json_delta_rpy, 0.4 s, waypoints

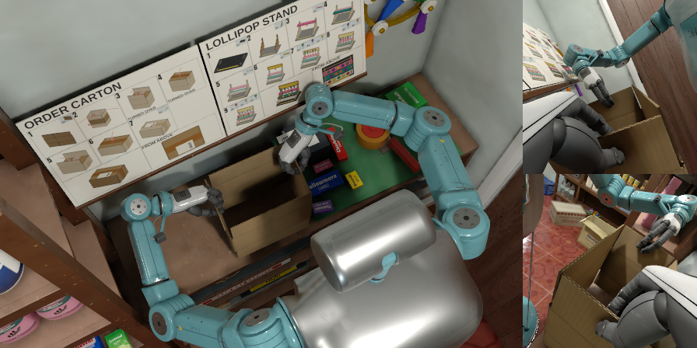R 427 -50 260, -22 -9 -97, -3 100 -8, 0, tips 16 41 122, 17 53 122, 4 52 125. L 426 195 260, -29 -47 -83, -15 88 -44, 0, tips 14 -39 124, 20 -51 124, 2 -54 125. Base. Camera -154 285 1648, 40 -16 -90, -46 -89 -5

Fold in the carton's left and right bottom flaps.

{"right": {"position": {"x": 5.6, "y": 1.3, "z": -13.3}, "rotation": {"roll": 0.0, "pitch": 1.0, "yaw": 2.0}, "thumb": {"thumb_x": 2.1, "thumb_y": 29.0, "thumb_z": -15.0}, "index": {"index_x": 2.5, "index_y": -15.4, "index_z": -7.2}, "middle": {"middle_x": 1.2, "middle_y": -17.0, "middle_z": -10.0}}, "left": {"position": {"x": -1.7, "y": -0.1, "z": -13.7}, "rotation": {"roll": -0.2, "pitch": 1.2, "yaw": 1.7}, "thumb": {"thumb_x": 6.4, "thumb_y": -35.9, "thumb_z": -20.2}, "index": {"index_x": -1.2, "index_y": 22.8, "index_z": -12.9}, "middle": {"middle_x": 2.2, "middle_y": 11.3, "middle_z": -6.1}}, "base": {"forward": -0.1, "left": 0.1, "turn_left": 0.0}}
